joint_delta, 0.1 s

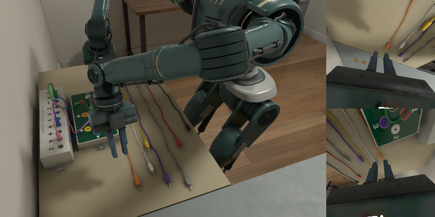R joints 102 25 -114 98 -90 89 -13, 457 -160 99, 2 -35 -94, 99 -11 6, 18. L joints 109 34 -125 96 -90 84 -25, 486 261 106, 1 39 -92, -99 -12 -6, 18. Torso joints 368. Base. Camera 540 736 634, -27 -72 -64, -94 35 -1

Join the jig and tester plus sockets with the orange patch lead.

R499483464489487544471500 L481487479528450550519500 B500500500
